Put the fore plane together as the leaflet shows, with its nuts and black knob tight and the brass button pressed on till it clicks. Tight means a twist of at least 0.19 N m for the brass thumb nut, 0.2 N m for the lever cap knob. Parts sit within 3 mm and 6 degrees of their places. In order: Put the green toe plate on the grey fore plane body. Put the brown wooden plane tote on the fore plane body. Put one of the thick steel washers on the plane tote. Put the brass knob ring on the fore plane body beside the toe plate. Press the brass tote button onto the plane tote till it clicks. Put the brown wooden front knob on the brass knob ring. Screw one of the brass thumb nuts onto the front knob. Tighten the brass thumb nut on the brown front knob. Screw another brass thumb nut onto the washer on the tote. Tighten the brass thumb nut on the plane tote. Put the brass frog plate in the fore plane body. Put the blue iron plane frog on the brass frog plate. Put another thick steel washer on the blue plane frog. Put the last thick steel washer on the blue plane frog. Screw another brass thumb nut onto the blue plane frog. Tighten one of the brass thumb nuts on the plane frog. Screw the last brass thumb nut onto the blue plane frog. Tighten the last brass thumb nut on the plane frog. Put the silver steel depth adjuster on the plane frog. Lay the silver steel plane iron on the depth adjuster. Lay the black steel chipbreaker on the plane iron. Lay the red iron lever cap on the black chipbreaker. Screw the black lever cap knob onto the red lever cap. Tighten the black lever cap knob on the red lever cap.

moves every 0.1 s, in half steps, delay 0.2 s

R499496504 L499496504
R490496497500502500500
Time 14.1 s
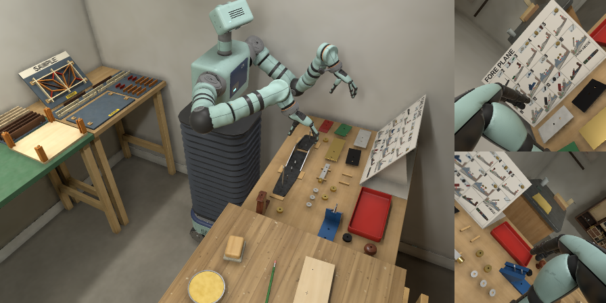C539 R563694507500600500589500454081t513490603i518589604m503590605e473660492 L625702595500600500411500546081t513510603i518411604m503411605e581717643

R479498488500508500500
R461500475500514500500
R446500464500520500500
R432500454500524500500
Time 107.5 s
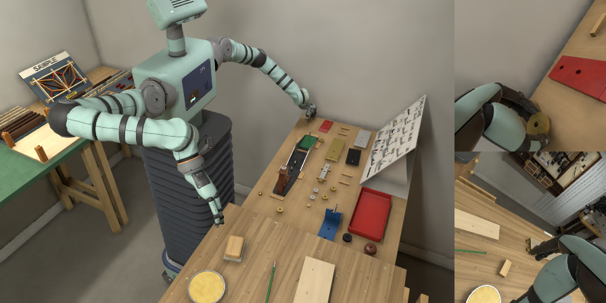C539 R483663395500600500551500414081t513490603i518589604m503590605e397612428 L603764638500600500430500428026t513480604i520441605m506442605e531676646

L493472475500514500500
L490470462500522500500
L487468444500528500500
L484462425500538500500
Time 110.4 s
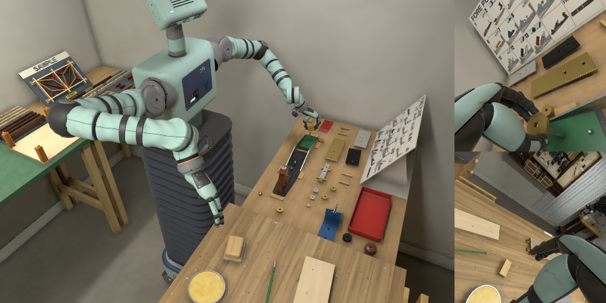C539 R483664395500600500551500414081t513490603i518589604m503590605e397612428 L593746592500600500400500501026t513480604i520441605m506442605e533668648

L498500501
L498504501
L498506501
L499506502
Lt500488497
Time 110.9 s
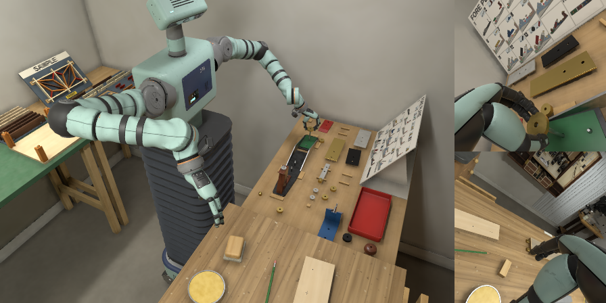C539 R483663395500600500551500414081t513490603i518589604m503590605e397612428 L593747592500600500400500501026t513480604i520441605m506442605e533669648

hold
L498496499
hold
hold
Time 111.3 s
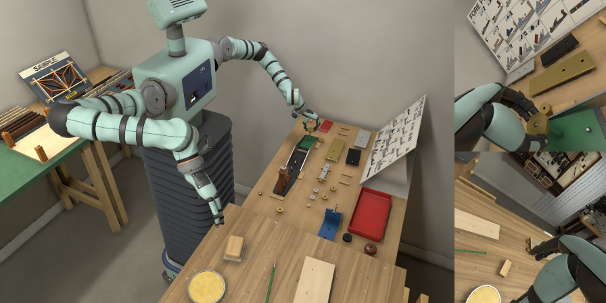C539 R483663395500600500551500414081t513490603i518589604m503590605e397612428 L593748592500600500400500501026t512480604i520442605m506442605e533669648

L498498499507500504500
L499500496515502506500
L499502496512502503500
L499502498508500502500
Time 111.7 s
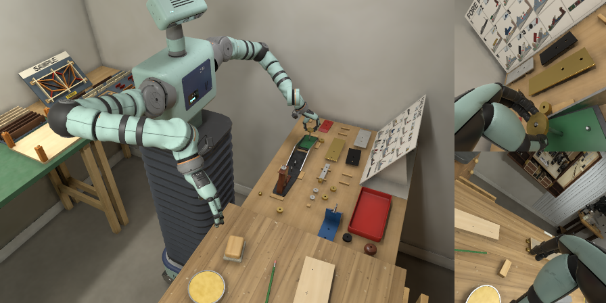C539 R483663395500600500551500414081t513490603i518589604m503590605e397612428 L593748592497600507400497501026t511480604i520442605m506442605e535670646

L500504500
L498506501500500500500
L498508501494500498500
L497514503488500497500t503488497i500507498
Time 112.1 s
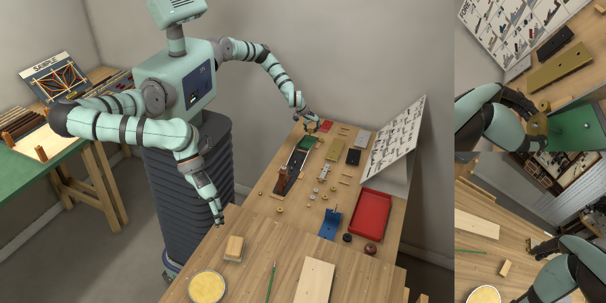C539 R483664395500600500551500414081t513490603i518589604m503590605e397612428 L593750592497600509400497501026t511480604i520442605m506442605e535671645

L497520503487500496500
L497526503488500497500
L497528503
L498528501
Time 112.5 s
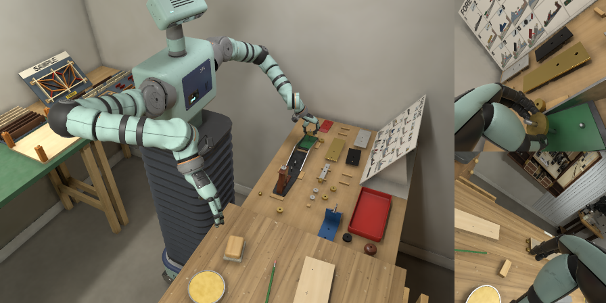C539 R483663395500600500551500414081t513490603i518589604m503590605e397612428 L593755592499600500400499501025t512480604i521442605m506442605e533674646

L498524499
L498518501e500510494
L498514501e502506494
L498508501t502492498i499506499m499505498e501506496
